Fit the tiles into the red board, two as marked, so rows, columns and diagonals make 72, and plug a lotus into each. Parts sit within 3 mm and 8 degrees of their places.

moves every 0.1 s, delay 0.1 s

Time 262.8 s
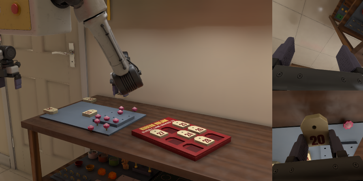C515 R481605620500600500590501457047e492566539 L334598638500600500594500467094e298557565

R529500457500481500500
R529500456500482500500
R528500456500482500500
R528500456499482500500
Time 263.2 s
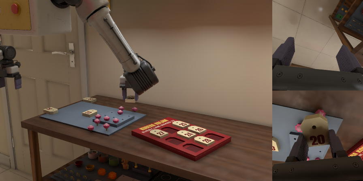C515 R493605601500600500599500485047e505559520 L334598638500600500594500467094e298557565

R529500457499482500500
R529500457500482500500
R528500457500481500500
R528501456500481500500
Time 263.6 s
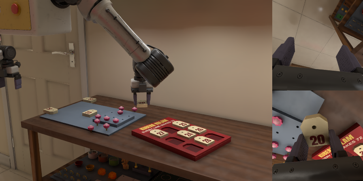C515 R508605580500600500599500516047e518542498 L334598638500600500594500467094e298557565

R528500456500482500500
R528500456500482500500
R528501457500482500500
R528504457500482500500
